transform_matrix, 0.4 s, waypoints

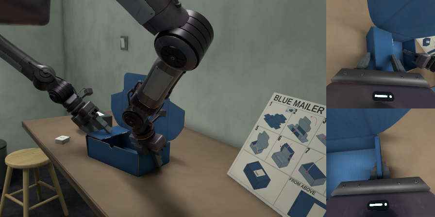R 490 -95 22, 49 2 -87, 3 -100 0, 9. L 457 132 75, 49 -52 -70, -12 -84 54, 60. Base. Camera -223 -714 427, 74 63 -23, 65 -76 4
right matrix: 0.872 0.031 0.489 0.490 0.025 -1.000 0.018 -0.095 0.489 -0.003 -0.872 0.022; gripper: 0.009
left matrix: 0.864 -0.117 0.490 0.457 0.182 -0.835 -0.519 0.132 0.470 0.537 -0.700 0.075; gripper: 0.060
base: 0.000 0.000 0.000

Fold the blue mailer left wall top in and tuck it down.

right matrix: 0.860 0.029 0.509 0.486 0.023 -1.000 0.018 -0.095 0.510 -0.004 -0.860 0.015; gripper: 0.008
left matrix: 0.863 -0.022 0.506 0.465 0.093 -0.975 -0.200 0.118 0.497 0.219 -0.839 0.073
